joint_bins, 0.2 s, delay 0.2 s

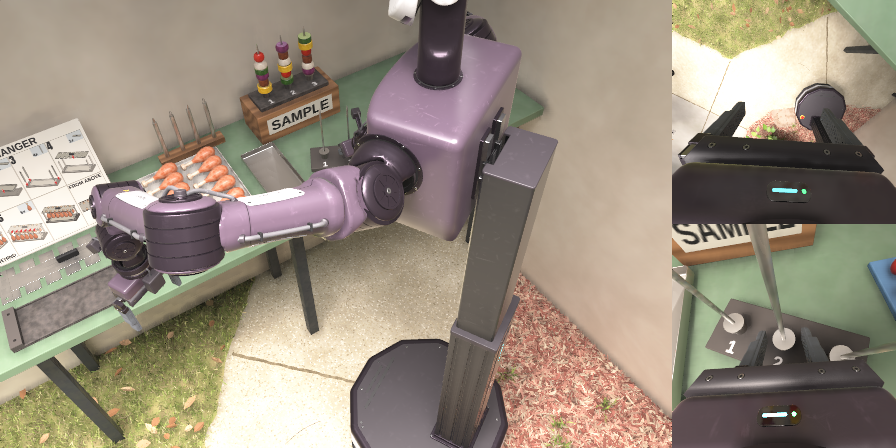R joints 56 57 -118 92 2 -56 -51, 473 -380 43, 59 -39 -71, -55 -84 0, 49. L joints -39 122 17 100 -60 20 121, 452 430 293, 0 0 -100, 0 -100 0, 110. Torso joints 946. Base. Camera -237 761 1245, 37 -54 -76, -86 -50 -7

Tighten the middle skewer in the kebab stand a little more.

128 128 129 127 127 128 129 0 128 128 128 128 128 128 128 255 128 128 128 128
